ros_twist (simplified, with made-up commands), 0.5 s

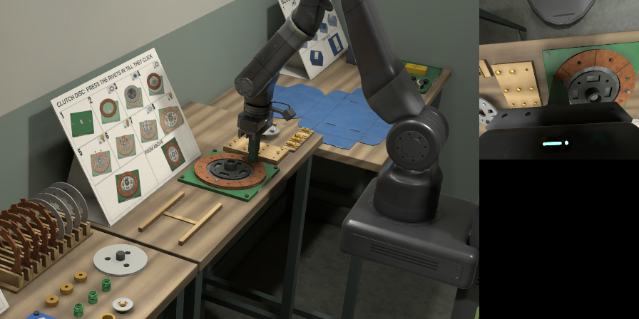R 466 -61 34, 0 0 -100, 1 100 0, 0. Base. Camera -200 1625 939, 34 -82 -45, -91 -42 7

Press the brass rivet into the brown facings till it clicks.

twist: {linear: {x: 0.004, y: -0.004, z: 0.026}, angular: {x: 0.00, y: -0.01, z: 0.00}}
gripper: {position: 0.021}
cmd_vel: {linear: {x: 0.000, y: 0.000}, angular: {z: 0.000}}
